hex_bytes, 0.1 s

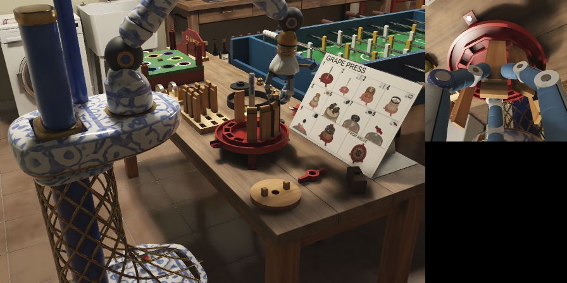R 196 524 1344, -9 99 4, -54 -1 -84, 19, tips 0 -16 146, 13 8 146, -18 9 149. Base. Camera 707, -2 45 89, 100 4 0

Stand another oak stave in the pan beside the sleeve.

80680283C800800800F8D800800800800800800800800800800800800
